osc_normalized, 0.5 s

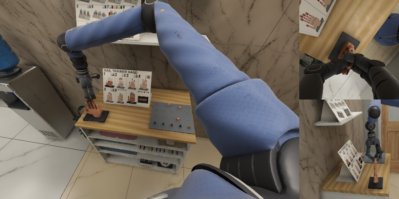R 832 59 206, -10 6 -99, -99 8 11, 0, tips 0 -13 175, 15 -4 173, -15 18 178. Head -26 43. Camera 133 -39 745, 65 -31 -69, -43 -90 0

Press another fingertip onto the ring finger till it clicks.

[-0.001, 0.004, -0.017, -0.041, -0.048, 0.039, 1.00, 0.000, 0.000, 0.000, 0.000, 0.000, 0.000, 0.000, 0.000, 0.000, 0.000, 0.000]
